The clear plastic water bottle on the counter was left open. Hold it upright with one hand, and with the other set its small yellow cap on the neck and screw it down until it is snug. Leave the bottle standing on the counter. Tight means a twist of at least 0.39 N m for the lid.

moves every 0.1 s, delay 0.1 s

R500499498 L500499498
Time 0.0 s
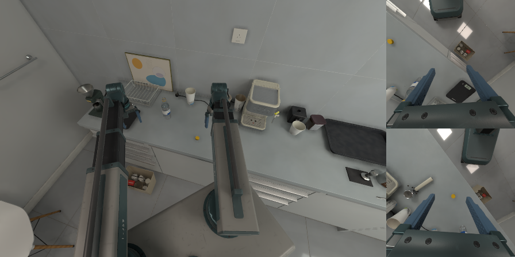C553 R532677389501600500412500453080e531614364 L416677388500600500412500453080e422614363

R497498499500505503500 L505498499502496497500
R493498499501513507496 L513498500505491493500
R490497500501521511500 L521496500508486489500
R487495500501527514494 L526494500509482486500
R485493501499528516500 L527491500508480484500
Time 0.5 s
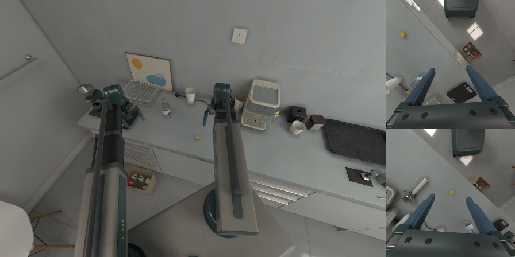C553 R528676389486599503403487480079e535614362 L425676389514598511424518438080e422614357

R485491502498529517500 L526488501508479482500
R487489504497529518500 L524486502507480482500
R488486504497528518496 L523483501506480482500
R488485504495527518500 L522481501505480481500
R489483504494527518500 L521479501505480480500
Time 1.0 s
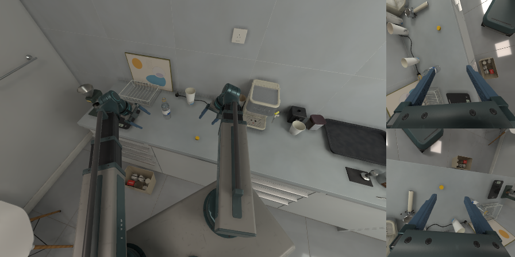C553 R520670392458590512416457533070e543614359 L438668390538587533464546419080e421614345

R491481506493527519500 L519477501504481480500
R492479506492526520496 L517476500503482480500
R493478506492525520500 L515475499502482479500
R494476506491525520500 L513473499502482478500
R496474506490524521500 L511472498501483478500
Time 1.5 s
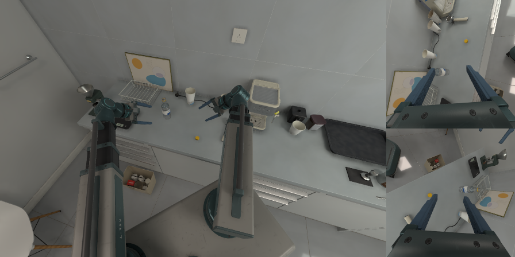C553 R516660396437573526462442572066e550614355 L447656391552567553514554417080e421614334

R498473507489522522496 L510471498501484478500
R501472507489521523500 L508470498501485478500
R502470507488521524500 L506470497500485477500
R503469506488520524500 L503469496499485476500
R505468506487518525496 L502469495499486475500
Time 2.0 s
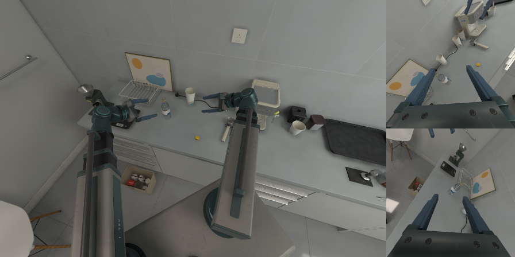C553 R517645400424550541519457588062e556614351 L450641390558543569558537428080e422614323

R507467506487517526500 L500469494499487476500
R509466506487516526500 L498469494499488476500
R510468504489514524500 L497472493499490477500
R510472502490511521500 L496476493499491480500
R507481501493507514500 L497484495499494487500
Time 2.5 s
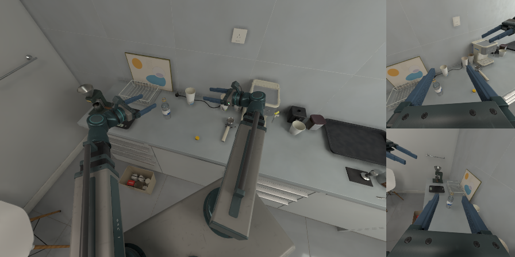C553 R521631403420527553553491584058e561614347 L450628388556522580581507441080e423614315

R503490500498503506497 L499492498
R500496500500500501497
R499498499500500500497 L500498499500500500500
hold
hold
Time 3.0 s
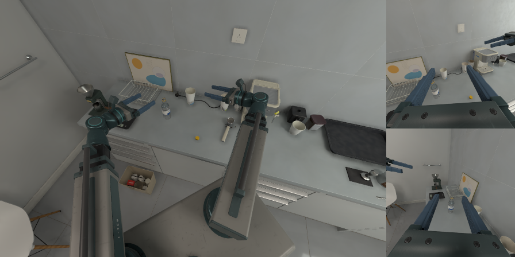C553 R522627404420521556557500582058e562614346 L449625387555517582583500444080e424614312

R500499499500500500497
R500499499500500500497
hold
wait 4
R500500499 L499500499
R500503499e500504501 L499503499e500504500
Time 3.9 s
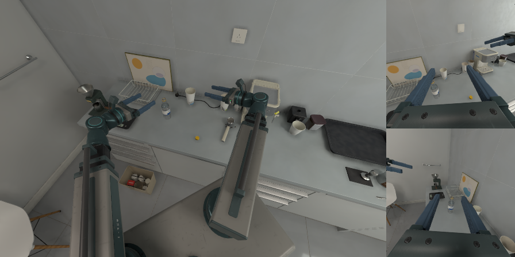C553 R522628404420521556557500582055e562614346 L449625387555518582583500444080e424614312

R499507499e500509501 L500507499e500509500
R499512499e500513500 L500511499e500513500
R500515498e500516500 L500515499e500516500
R500519498e501519500 L500519499e500519500
R500523499e500521501 L500523499e500521500
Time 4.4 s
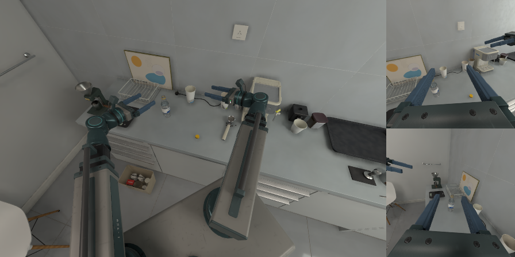C553 R522627404420521556557500582055e562613346 L449625387555518582583500444080e424613312

R500526499e500522502 L500526498e500522500
R500526499e500522501 L500526498e500522500
R500525499e500522501 L499524499e500522500
R499524499e500522501 L499524499e500522501
R499523499e500522501 L500523499e500522500
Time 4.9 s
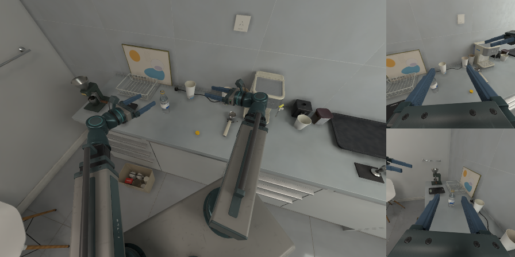C553 R522628404420523556557500582055e562613346 L449626387555519581583500444080e424613312

R500523498e500522500 L500522499502500499500e500522500
R500523498e501522500 L500522499e500522500
R500523499e501522501 L499523499e500522500
R500523499e500522501 L500523498e500522500
R500523499e500522501 L500523498e500522500
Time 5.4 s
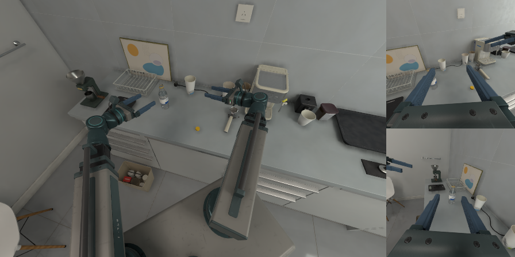C553 R522628404420523556557500582055e562613346 L449626387555519582583500444080e424613312

R500523499e500522501 L500523499e500522500
R500523499e500522501 L499523499e500522501
R500523499e500522501 L500523499e500522500
R500523499e500522501 L500523499e500522500
R500524499e500522501 L500524499e500522500
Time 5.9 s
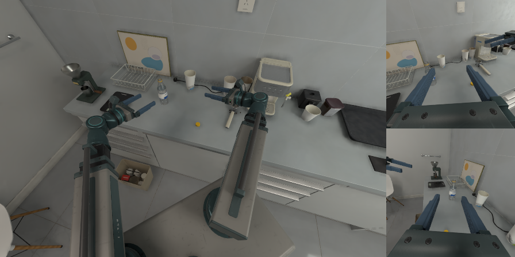C553 R522628404420523556557500582055e562614346 L449626387555519582583500444080e424614312

R499524499e500522500 L500524499e500522500
R499522498e500522500 L500522499e500522500
R500523498e500522500 L499523499e500522500
R500523499e501522501 L499523499e500522500
R500523499e500522501 L500523499e500522500
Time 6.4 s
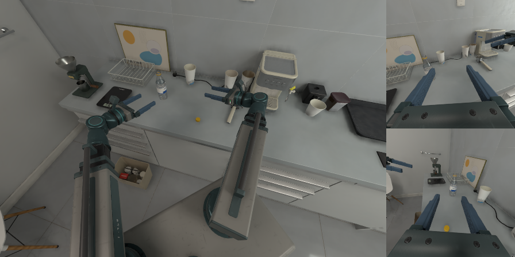C553 R522628404420523556557500582055e562614346 L449626387555519582583500444080e424614312

R500523499e500522501 L500523499e500522500
R500523499e500522501 L500523499e500522500
R500523499e500522501 L500523499e500522500
R500521499e500522501 L500521499e500522499
R500517499e501522500 L500517498e500522499
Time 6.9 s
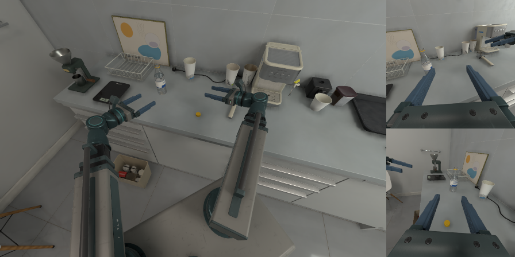C553 R522628404420523556557500582055e562613346 L449626387555519582583500444080e424613312

R500512499e501516500 L499512498e500516499
R499507499e500509501 L499507499e500509500
R499503499e500504501 L500503499e500504501
hold
hold
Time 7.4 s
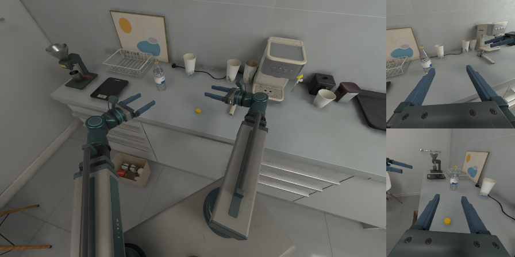C553 R522627404420521556557500582055e562614346 L449625387555517582583500444080e424614312

L500498499
R500501499 L500500499
R500506499e501506501 L500505499e500506500
R500512499e501513501 L500513499e500513500
R500519499e500519501 L500519499e500519501
R500524499e500522501 L500524499e500522501
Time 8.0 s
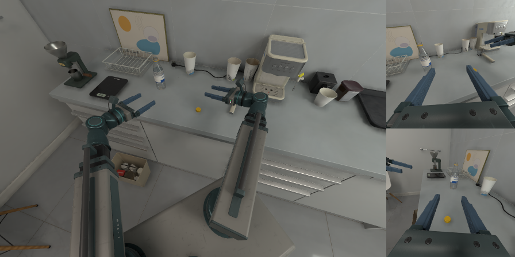C553 R522628404420521556557500582055e562614346 L449625387555517582583500444080e424614312

R500527499e500522501 L499527499e500522501
R500526499e500522501 L499526499e500522501
R500524499e500522501 L500524499e500522501
R500524499e500522501 L500524499e500522501
R500523499e500522501 L500523499e500522501
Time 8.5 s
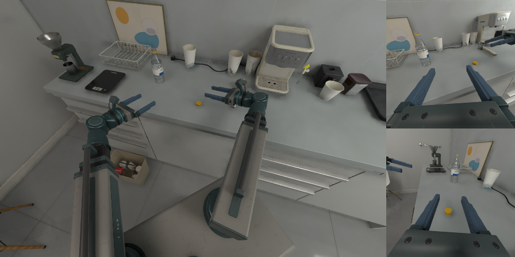C553 R522628404420523556557500582055e562613346 L449626387555519582583500444080e424613312

R499522499e500522501 L500523499e500522500
R499523499e500522501 L500523499e500522501
R500523499e500522501 L499523500e500522501
R500523499e501522501 L499523500e500522501
R500520499e501522501 L500520499e500522500
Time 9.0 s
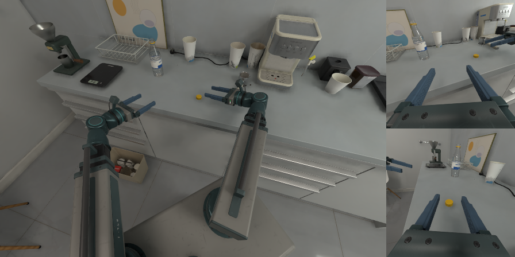C553 R522628404420523556557500582055e562614346 L449626387555519582583500444080e424614313

R500515499e501520500 L500515499e500520499
R500507499e501511500 L500507499e500511499
hold
hold
hold
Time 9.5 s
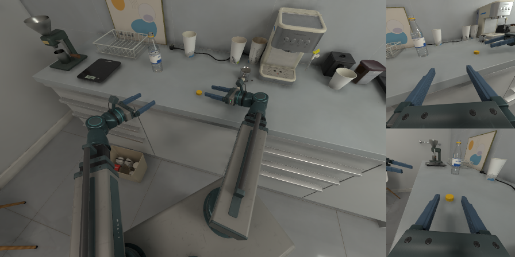C553 R522627404420521556557500582055e562614346 L449625387555517582583500444080e424614312

hold
R490504506499500498500
R480509512498500496500
R477511514497500495500
R480511512497500495500
R485510509497500496500
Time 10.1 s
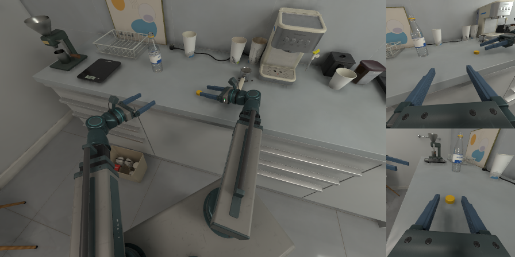C553 R514632409421528555557500582055e555614351 L449625387555517582583500444080e424614312

R489509507497500496500
R492507504498500497500
R495505502498500497500
hold
R499500500
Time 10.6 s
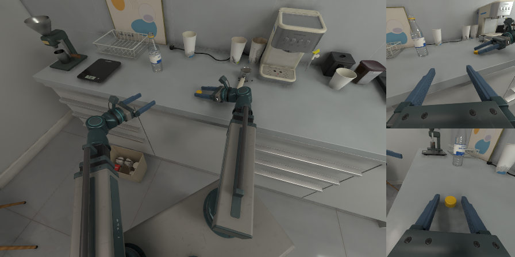C553 R510636412423535554557500582055e551614354 L449625387555517582583500444080e424614312

hold
R500498499500500500460
R500498499500500500460
R500499499500500500460
hold
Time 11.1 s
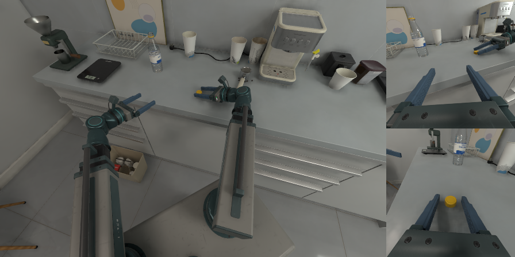C553 R509636412423535553557500582053e551614354 L449625387555517582583500444080e424614312

R500498499500500500460
R500498499500500500469
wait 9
R500498498
hold
hold
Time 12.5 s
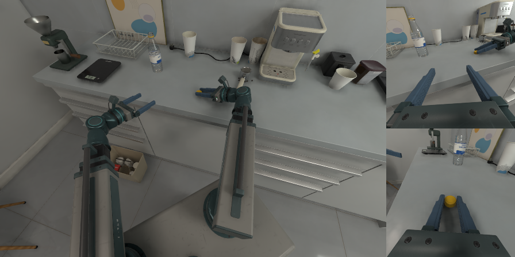C553 R509636412423535553557500582030e551614354 L449625387555517582583500444080e424614312

hold
R500497500 L500498499
R500494499e500495501 L500494499e500495500
R500488499e500490500 L500488499e500490500
R500482499e500484500 L500483499e500484500
R500477499e500480500 L500478499e500480500
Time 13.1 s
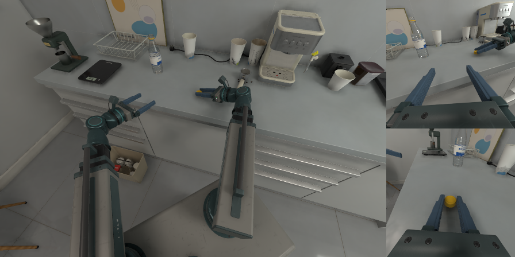C553 R510636412423535553557500582030e551615354 L449625387555517582583500444080e424615312

R500474499e501478500 L500474499e500478500
R500470499e501478499 L500470499e499478499
R500471499e501478499 L499471499e499478499
R500472499e501478500 L499473499e499478500
R500474499e500479500 L500474499e500479500
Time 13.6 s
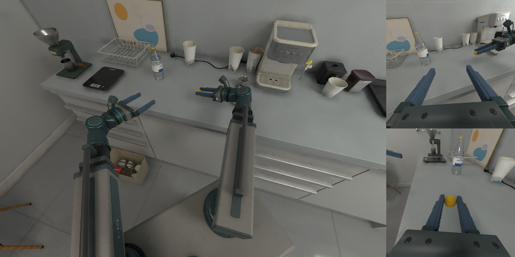C553 R510635412423534554557500582030e551615354 L449624387555516582583500444080e423615312

R500475499e500479500 L500475499e500479500
R499475499e500478500 L500475499e500478500
R499473499e500478500 L500474499e500478500
R500473499e500478500 L500474499e500478500
R500475499e501478500 L500475499e500478500
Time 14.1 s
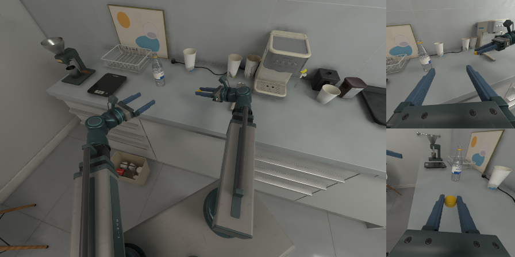C553 R509635412423533554557500582030e551615354 L449624387555516582583500444080e423615312

R500474499e500478500 L500475499e500478500
R500474499e500478500 L500474499e500478500
R500475499e500478500 L500475499e500478500
R500473499e500478500 L500474499e500478500
R500473499e500478500 L500474499e500478500
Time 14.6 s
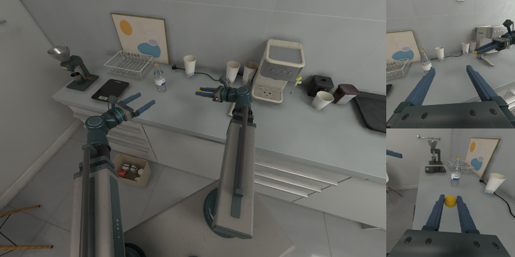C553 R509635412423533554557500582030e551614354 L449624387555516582583500444080e423614312

R500475499e500478500 L500476499e500478500
R500479499e499478501 L500479499e500478500
R500484499e499482501 L500484499e500482500
R500490499e500491500 L500491498e500491500
hold
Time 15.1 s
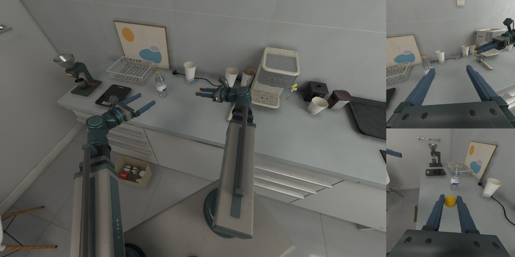C553 R510636412423535553557500582030e551614354 L449625387555518582583500444080e424614312

hold
hold
R487494510502495502500 L493503514499503501500
R473490523503491504500 L485507530497506502500
R463490534502488504500 L479511544496508503500
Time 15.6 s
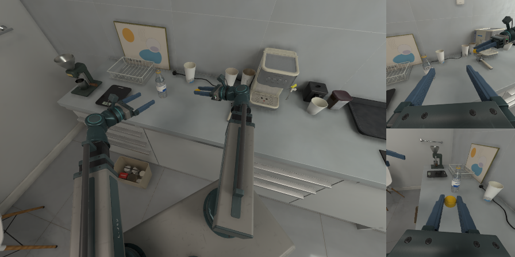C553 R506635416420533550553500585030e550614357 L447626392557519580581500442080e422614316

R459489538502486504500 L478513549495509504500
R457490541502485504500 L478515551494509505500
R457491542502485503500 L479516552494509505500
R458493540501485503500 L482516551494509506500
R458494540501485502500 L484516552494510507500
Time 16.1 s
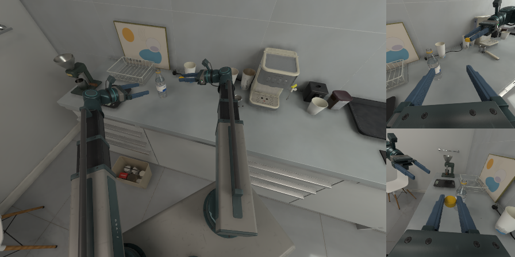C553 R481631440407526525526500597030e537614399 L435635422568534565569500428080e402614358

R458496539501485501500 L488517552494510507500
R456496538500484501500 L491519553494510508500
R455497536500484501500 L499522552493509510500
R454498533500484500500 L507523550493509511500
R457499523500485500500 L516520539494507510500
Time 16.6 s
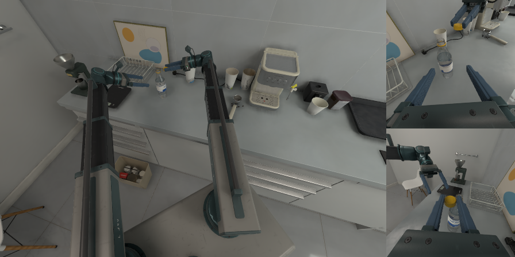C553 R456630460403525496496500600030e518614437 L433647451571553546554500416080e396614398

R463499512501487500500 L520516527495505509500
R479498503501492500500 L514508512
R494497499 L504501502499500502500
hold
hold
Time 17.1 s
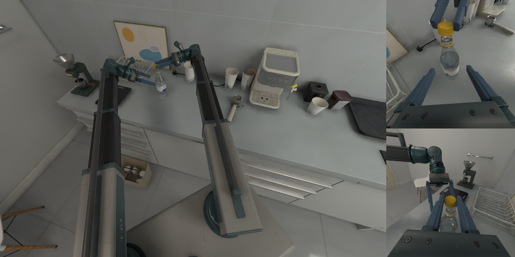C553 R446630464405525484483499599030e508614448 L438652459569561540550500414080e402614409

hold
hold
R500498499 L507502504499500502500
L514507509497499505500
L517509511497499506500
L515508509497499506500
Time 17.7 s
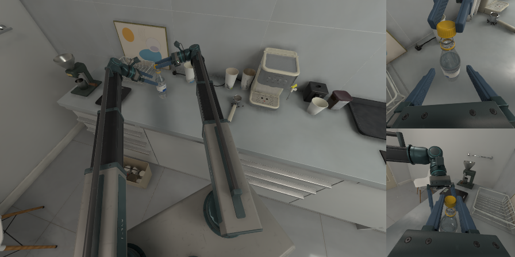C553 R446631464405526484483500599030e508614448 L443656462565566539551500414080e408614413

L514507508497499505500
L513505507498500504500
L509502505499500503500
L507501503499500501500
hold
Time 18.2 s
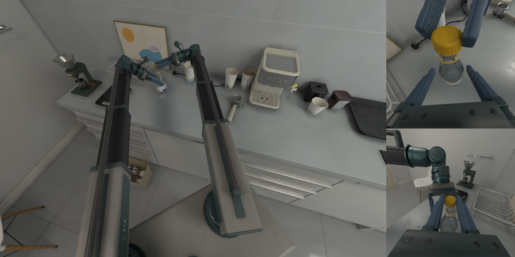C553 R446630464405526484483500599030e508614448 L449659466560571537552500414080e416614417

hold
L500497498500500501492
hold
L500497499500500500500
hold
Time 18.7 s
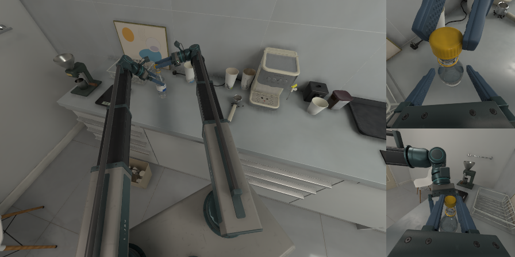C553 R446630464405525484483500599030e508614448 L450659466560572536552500414072e417614418

L499497499500500500492
hold
L499497499500500500492
hold
hold
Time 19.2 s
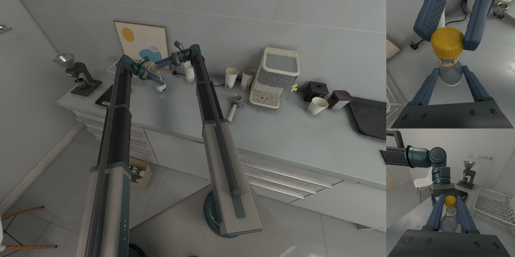C553 R446630464405525484483500599030e508614448 L450659466560571536552500414061e416614418

hold
L500497498500500501492
hold
R500500501500500498500
R501503502500500497500 L499497499
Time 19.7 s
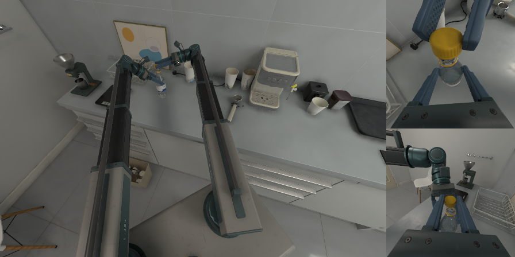C553 R446631464405526484483500599030e508614449 L450659466560572536552500414061e417614418

R501505502501500496500
R501506500501500496500
R500505499501500496500
R500505499501500497500
R500503499501500497500
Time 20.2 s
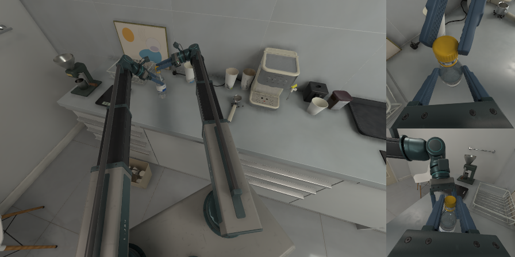C553 R447635465407533484483500599030e508614449 L450659466560572536551500414061e417614418

R500502498
R499501498500500498500
R499501499
R500500499501500499500
hold
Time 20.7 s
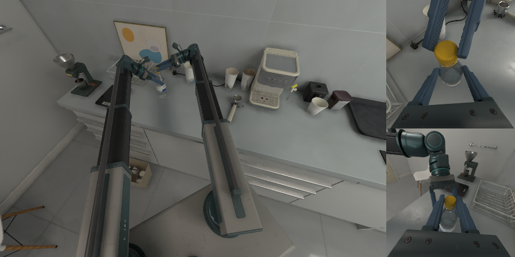C553 R447636465408535484483500599030e507614449 L450659466559572536552500414061e417614418

hold
hold
hold
R500499499501507499500
R500499499501515499500
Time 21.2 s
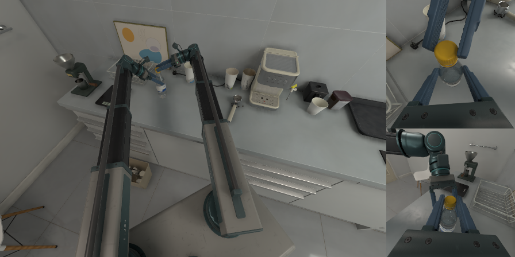C553 R447636465408535485484500599030e507614449 L450659466559572536552500414061e417614418

R500499499501521499500
R500499500500524499500
R500499500500525499500
R500499500500525499500
R500499500500525499500
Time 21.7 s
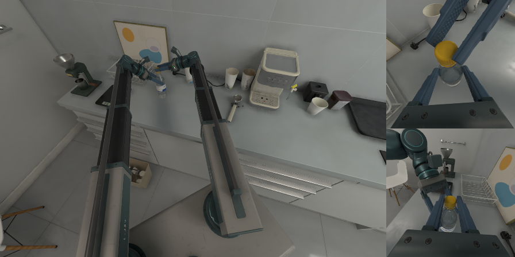C553 R447636466409535524525500597030e507614428 L450659466559572536551501414061e417614418

R500499500500525499500
R501499500499525500500
R501500500499525500500
R501500499500525499500
R501500499500524499500
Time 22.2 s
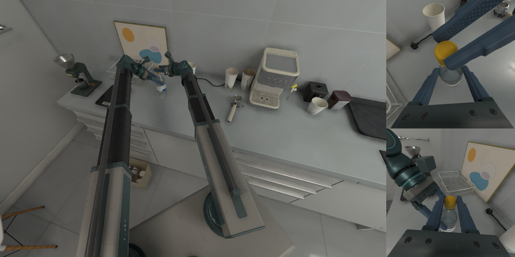C553 R447636467434535566570500571030e495614401 L450659466559572536551500414061e417614418

R501500499499521500500
R501500499499517500500
R501500499500510500500
hold
hold
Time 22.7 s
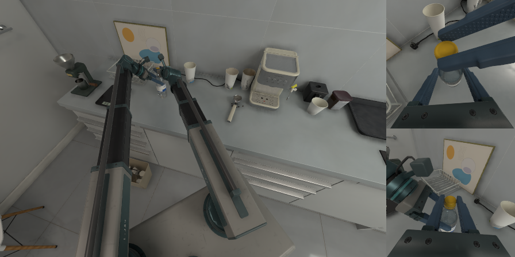C553 R447636467452535580586500551030e486614392 L450659466559572536551500414061e417614418

hold
R500500498500500500515
hold
hold
hold
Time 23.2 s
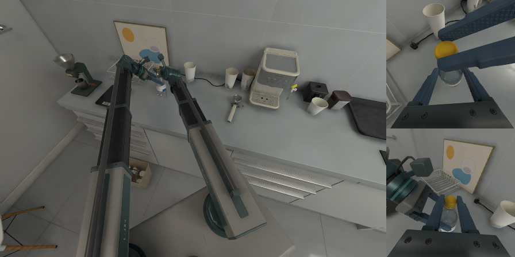C553 R447637467452536580586500551044e486614392 L450659466559572536552500414061e417614418

R500498499500500500500
R500498499
R500499499500496500500
R500499499500488500500
R499498499500480500500
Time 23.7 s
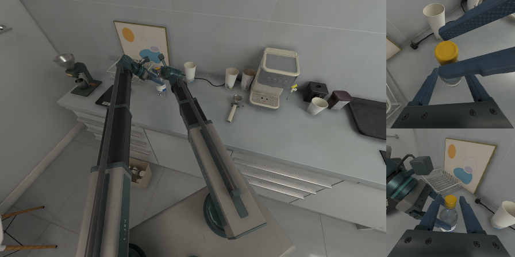C553 R447637467448536577583500555045e487614393 L450659466560572536552500414061e417614418

R498498498501474500500
R498497498501471500500
R498497498501470501500
R498497497500469500500
R499498496500470500500
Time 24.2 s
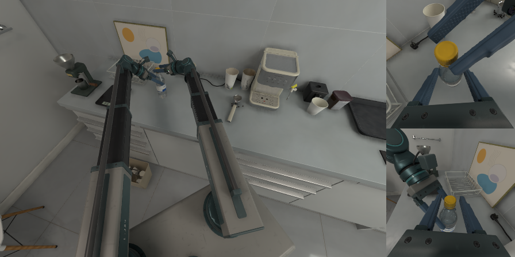C553 R446637466417536543546500589045e501614411 L450659466559572536552500414061e417614418

R499498497500470500500
R499498497500470500500
R500499497500472500500
R500499497500476500500
R500498498500483500460
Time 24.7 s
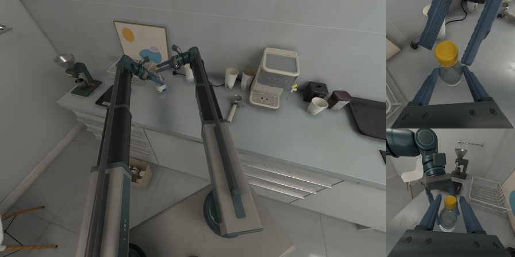C553 R446637465407536495494500600045e507614440 L450659466559572536552500414061e417614418

R500498498500493500460
R500498498500498500460
R500498498500500500460
hold
hold
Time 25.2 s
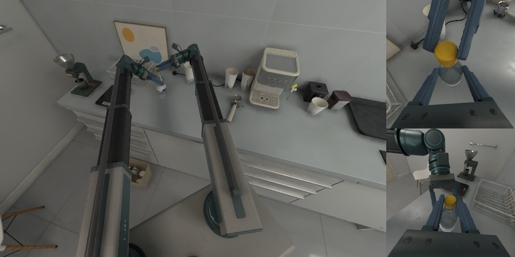C553 R446637465408536485484500599031e507614449 L450659466559572536551500414061e417614418

R499498499500504500500
R499498499500510500500
R499498500500517500500
R499498500500522500500
R499498500500524500500
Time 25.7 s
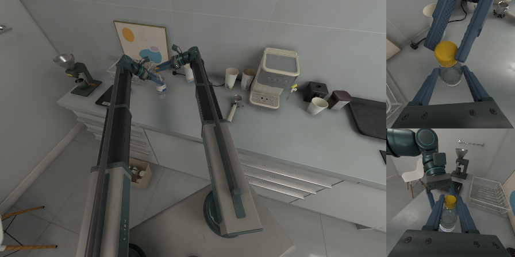C553 R446637466407536506507500600031e507614436 L450659466559572536551500414061e417614418

R500498500500525500500
R500499500500525500500
R500499500499525500500
R500499500499525500500
R500499500499525500500
